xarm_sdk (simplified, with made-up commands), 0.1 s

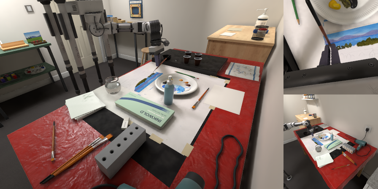R 760 70 72, 15 0 -99, 8 -100 2, 5. Base. Camera 1239 -641 417, -55 61 -56, 76 64 -4
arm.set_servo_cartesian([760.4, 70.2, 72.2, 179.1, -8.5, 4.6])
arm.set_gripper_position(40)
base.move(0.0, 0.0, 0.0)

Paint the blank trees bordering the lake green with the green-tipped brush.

arm.set_servo_cartesian([768.3, 70.2, 65.7, 179.0, -8.5, 4.6])
arm.set_gripper_position(0)
base.move(0.2, 0.0, 0.0)
